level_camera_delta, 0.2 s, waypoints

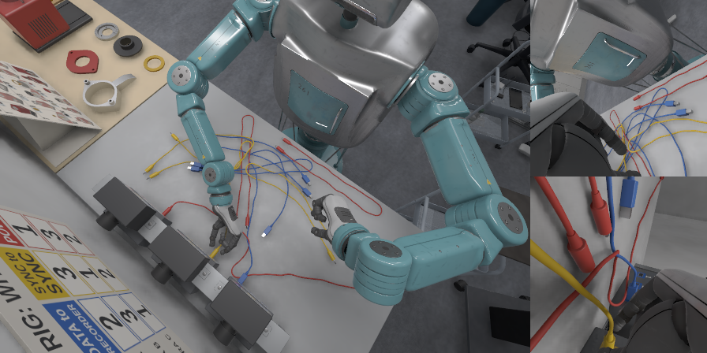R -108 773 80, -48 56 -67, 81 1 -58, 12, tips 15 28 124, 15 66 125, 6 43 73. L 135 556 114, -31 95 1, -5 0 -100, 12, tips 15 -28 124, 15 -66 126, 6 -43 74. Base. Camera 809, 4 93 37, 100 -4 0

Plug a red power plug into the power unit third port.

R504494507499497500499t500500500i500499500m500500500 L500500500500500500501t500500500i500500500m500499500 B500500500
